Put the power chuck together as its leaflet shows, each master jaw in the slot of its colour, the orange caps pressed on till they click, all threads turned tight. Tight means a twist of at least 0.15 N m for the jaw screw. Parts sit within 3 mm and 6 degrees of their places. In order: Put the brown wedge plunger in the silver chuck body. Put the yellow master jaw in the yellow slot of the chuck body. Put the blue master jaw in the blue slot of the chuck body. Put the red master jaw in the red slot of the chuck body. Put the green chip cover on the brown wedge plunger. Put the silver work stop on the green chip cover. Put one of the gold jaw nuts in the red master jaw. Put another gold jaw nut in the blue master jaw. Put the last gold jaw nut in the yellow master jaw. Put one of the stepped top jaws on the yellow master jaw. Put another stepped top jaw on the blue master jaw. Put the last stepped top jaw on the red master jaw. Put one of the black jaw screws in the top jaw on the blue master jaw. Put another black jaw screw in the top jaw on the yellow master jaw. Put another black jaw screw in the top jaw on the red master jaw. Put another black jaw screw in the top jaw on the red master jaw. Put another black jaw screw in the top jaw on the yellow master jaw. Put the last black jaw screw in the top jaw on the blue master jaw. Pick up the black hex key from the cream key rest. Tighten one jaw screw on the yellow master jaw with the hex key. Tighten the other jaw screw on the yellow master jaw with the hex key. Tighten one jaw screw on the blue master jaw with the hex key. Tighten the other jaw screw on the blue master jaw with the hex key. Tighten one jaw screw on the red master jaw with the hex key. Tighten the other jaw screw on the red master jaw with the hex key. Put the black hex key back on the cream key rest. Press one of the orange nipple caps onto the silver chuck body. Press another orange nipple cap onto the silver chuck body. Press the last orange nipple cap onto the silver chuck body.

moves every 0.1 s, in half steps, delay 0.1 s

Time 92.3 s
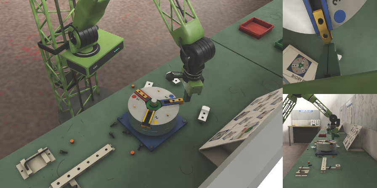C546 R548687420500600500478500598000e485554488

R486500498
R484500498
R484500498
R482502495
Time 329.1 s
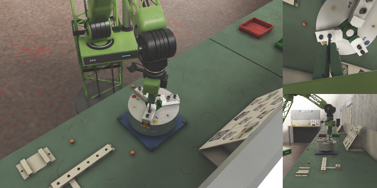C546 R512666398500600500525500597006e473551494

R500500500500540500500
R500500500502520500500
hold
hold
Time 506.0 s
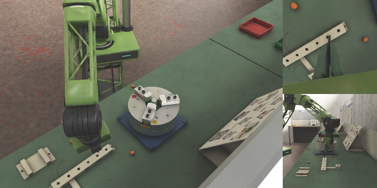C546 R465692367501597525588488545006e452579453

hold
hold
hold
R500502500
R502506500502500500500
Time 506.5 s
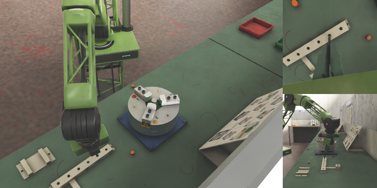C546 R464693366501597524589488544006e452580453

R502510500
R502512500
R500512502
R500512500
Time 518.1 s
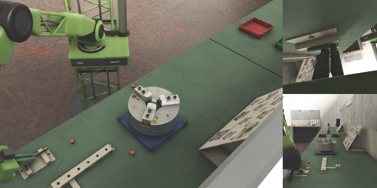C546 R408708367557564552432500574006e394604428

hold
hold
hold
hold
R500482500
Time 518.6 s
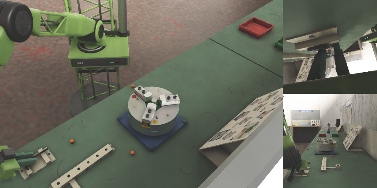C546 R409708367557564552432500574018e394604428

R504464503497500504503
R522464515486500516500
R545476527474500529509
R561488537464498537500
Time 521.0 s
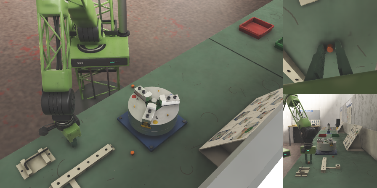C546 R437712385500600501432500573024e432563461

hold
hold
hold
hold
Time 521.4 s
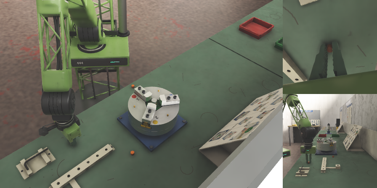C546 R437712385500600501432500573013e432563461

R500498500
R500486500
R500472500
R500464500
R500468500
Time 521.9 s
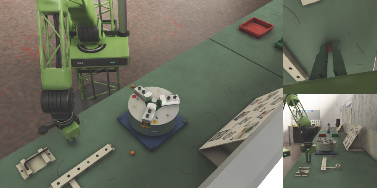C546 R437709385500600501432500573013e432561463

R500480500
hold
hold
hold
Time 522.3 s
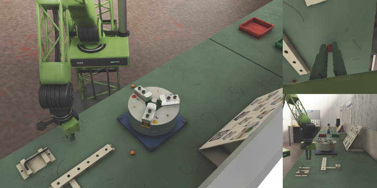C546 R437705385500600501432500573013e432559466

hold
R513486506
R529470512
R549448521
R567436526
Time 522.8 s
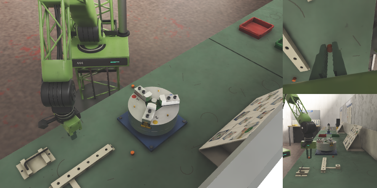C546 R440702386500600501432500573013e434558468

R584432532
R592438535
R599454540500500500500
R605466543
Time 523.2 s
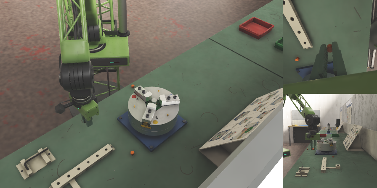C546 R456688392500600500432500573013e442551479

R607478542
R607482542
R603484543
R595486540
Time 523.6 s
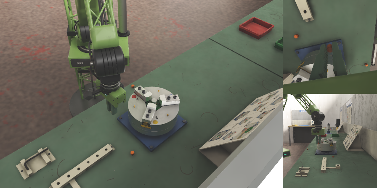C546 R479682401500600500432500573013e452547488

R573490529
R546494517
R523496509
hold
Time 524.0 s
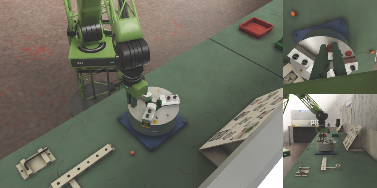C546 R495680408500600500432500573013e459546492

hold
R500500500
hold
hold
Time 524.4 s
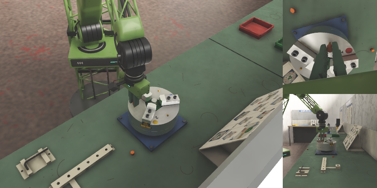C546 R496680409500600500432500573013e460546493

hold
hold
hold
R498500500
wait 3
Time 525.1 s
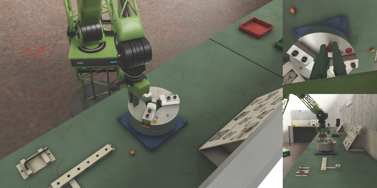C546 R496680409500600500432500573013e460546493

R500502500
R500508500
R502512500498500500500
R502512500
R500510500
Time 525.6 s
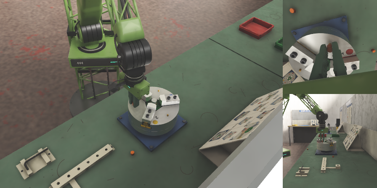C546 R496682409500600500432500573013e460547492

R500512498
R500512498
R500510500
R500510500
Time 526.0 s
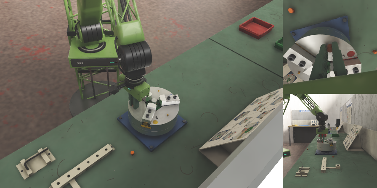C546 R496684408500600499432500573013e460547491

R500510500
R500510500
R500512500
hold
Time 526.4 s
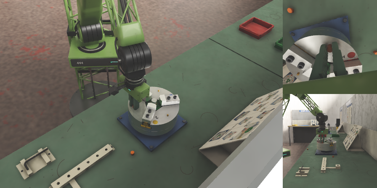C546 R496685409500600499432501573013e461548490

hold
R500508500
R500504500
R500500500
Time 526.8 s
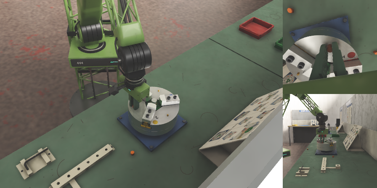C546 R496685408500600499432501573013e461548490

R500496500498500500500
hold
hold
R500498500500500500510
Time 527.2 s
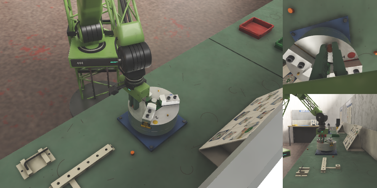C546 R496685408500600499432501573013e461547491

R500500500500500500508
hold
hold
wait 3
R500480500
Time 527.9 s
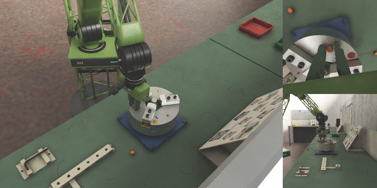C546 R496685408500600499432501573021e461547491

R501460494500502500504
R499460464500508500500
R498478427502516500507
R499494395502522500500
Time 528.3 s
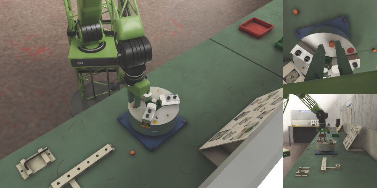C546 R496678406500600498434501575025e460547492

R499504383500526500504
R496532384500524500500
R498564401500522500500
R499594437500514500500
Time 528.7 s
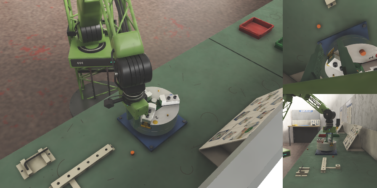C546 R496680382500600500448500585033e461557475

R500606472498506500500
R499590494
R500562500
R500530502
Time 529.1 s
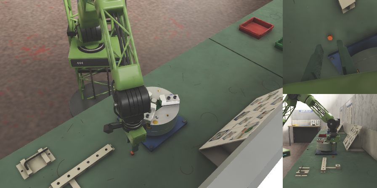C546 R496700373500600500454500589033e465568462

hold
R500500500
hold
R500504500500500500495
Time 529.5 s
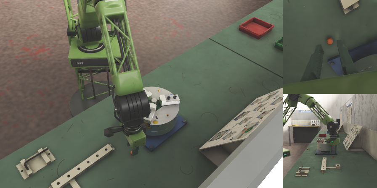C546 R496703374500600499454501589033e465569460

R500514500
R500528500502500500491
R500534500
R500530500
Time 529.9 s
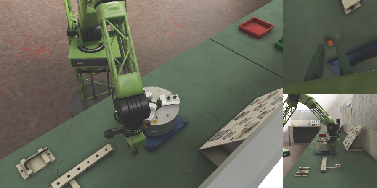C546 R496707374500600500454500589024e466571459

R500522500
R500520500
hold
R500504500
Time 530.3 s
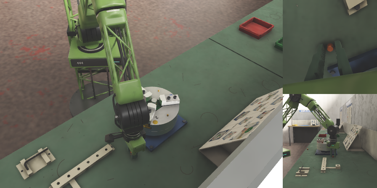C546 R496712373500600500454500589024e466573456

R500500500500500500476
hold
hold
hold
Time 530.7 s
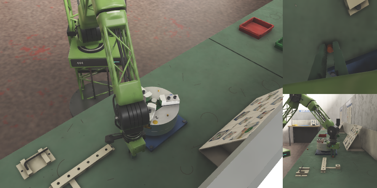C546 R496713373500600500454500589014e467574456

R500498500
R500484500
R500470500
R500464502
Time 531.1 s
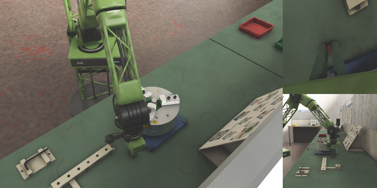C546 R496711373500600500454500589013e466573456

R500470502
R500480500
hold
hold
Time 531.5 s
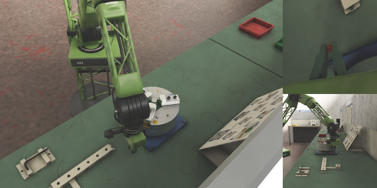C546 R496705374500600500454500589013e465570459

hold
R500482502500502500500
R499460504
R497432508500504500500
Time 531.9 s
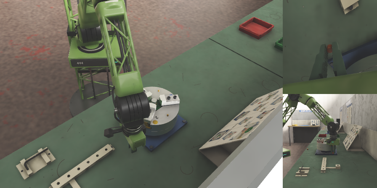C546 R496703374500600500454500589013e465570460

R495412509500506500500
R494402511500506500500
R495406509500506500500
R497428508
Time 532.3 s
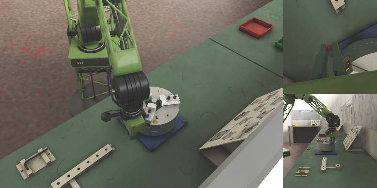C546 R495684376500600500458500591013e462562468

R497452506500502500500
R500478502500502500500
hold
hold
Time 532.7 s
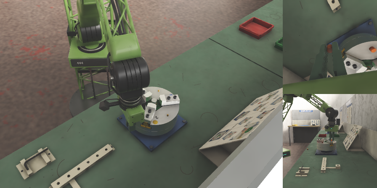C546 R494675377500600500460500591013e460558473

hold
B498503505
B492510519
B485519536
B482524545
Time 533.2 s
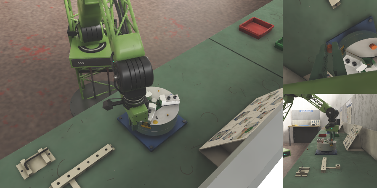C546 R500675379501600500458500591013e464558475

R502500500500500502500 B485522540
B492514524
hold
hold
